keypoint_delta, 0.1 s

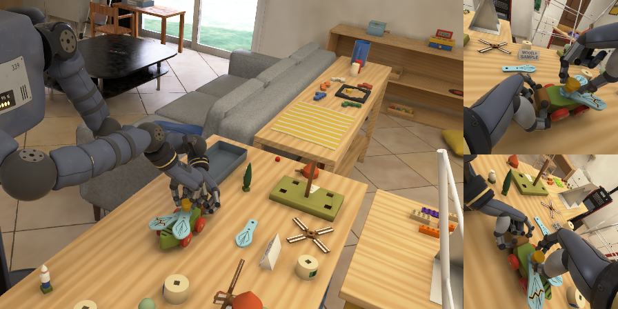R -43 686 950, -1 100 0, 99 1 10, 24, tips 15 27 125, 24 66 126, 6 66 125, -10 40 60, -21 40 54. L -20 753 1001, -35 60 -72, -90 0 44, 26, tips 17 -21 107, 16 -78 109, 6 -45 62, -10 -43 56, -22 -42 51. Camera 781, 6 49 87, 99 -11 0

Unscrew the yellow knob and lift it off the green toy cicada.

R499500501519501491483500510t502519494i499490497m500492497r500501498l500501498 L500500500514499494487499507t502484493i502519494m500500500r500501500l500500500
